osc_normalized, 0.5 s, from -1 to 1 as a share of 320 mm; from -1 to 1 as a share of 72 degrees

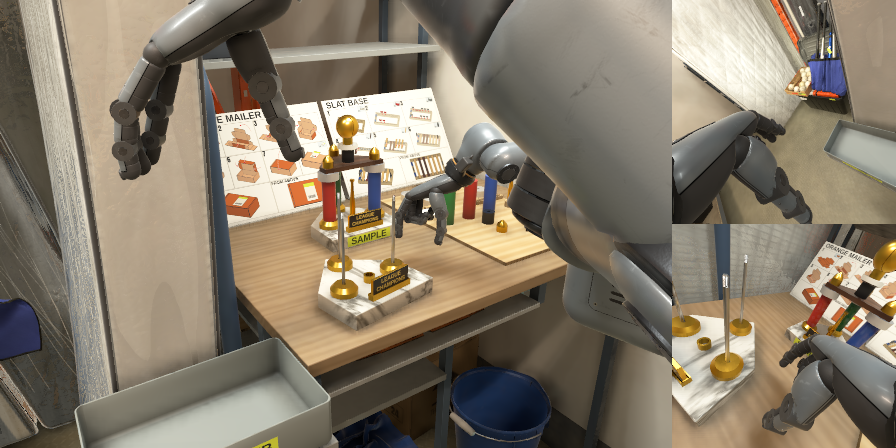R 539 -147 75, -9 27 -96, 98 21 -3, 45, tips 17 5 124, 27 89 125, 6 43 77, -13 41 66. L 291 441 408, 0 -1 -100, -64 -77 1, 96, tips 17 13 122, 29 -106 123, 6 -107 125, -18 -107 121. Base. Camera -77 650 509, 68 -62 -38, -68 -73 -3

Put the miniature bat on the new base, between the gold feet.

[0.000, 0.000, 0.000, 0.000, 0.000, 0.000, -1.00, 0.000, -0.042, -0.006, 0.006, 0.044, -0.007, 0.000, 0.184, 0.118, 0.000, 0.000, 0.000, 0.000, 0.000, 0.000, 0.000, 0.000, 0.000, -1.00, 0.000, 0.000, 0.000, 0.000, 0.000, 0.000, 0.000, 0.000, 0.000, 0.000, 0.000, 0.000, 0.000, 0.000, 0.000]
